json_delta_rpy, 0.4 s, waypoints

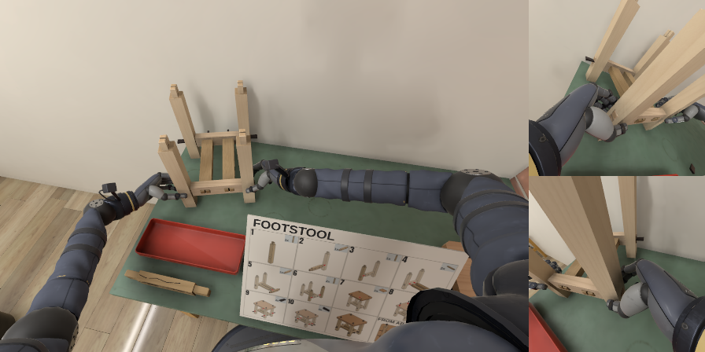R 556 -74 87, 9 70 -71, 99 -16 -4, 30, tips 15 24 124, 23 68 126, 6 69 126, -10 43 56, -22 42 51. L 587 123 83, -19 -92 -35, -98 19 1, 30, tips 16 -24 124, 22 -68 125, 4 -69 124, -12 -69 122, -28 -66 109. Base. Head -14 54. Camera 121 -17 717, 58 -14 -80, -24 -97 0

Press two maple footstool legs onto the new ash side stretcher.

{"right": {"position": {"x": 1.9, "y": 2.5, "z": -0.5}, "rotation": {"roll": 0.4, "pitch": -0.6, "yaw": 0.0}, "grip": 0.16, "thumb": {"thumb_x": 6.3, "thumb_y": 35.9, "thumb_z": -14.0}, "index": {"index_x": -2.0, "index_y": -19.1, "index_z": -6.1}, "middle": {"middle_x": -0.5, "middle_y": -16.5, "middle_z": -7.2}, "ring": {"ring_x": -0.2, "ring_y": -0.2, "ring_z": -0.1}, "little": {"little_x": 0.6, "little_y": -0.4, "little_z": 0.3}}, "left": {"position": {"x": -1.2, "y": -4.6, "z": -2.2}, "rotation": {"roll": 0.1, "pitch": 0.1, "yaw": 0.2}, "grip": 0.16, "thumb": {"thumb_x": 1.4, "thumb_y": -34.7, "thumb_z": -13.1}, "index": {"index_x": -1.7, "index_y": 18.2, "index_z": -5.9}, "middle": {"middle_x": 0.3, "middle_y": 10.3, "middle_z": -3.3}, "ring": {"ring_x": -0.4, "ring_y": 5.6, "ring_z": -1.7}, "little": {"little_x": 0.1, "little_y": 0.1, "little_z": 0.0}}}
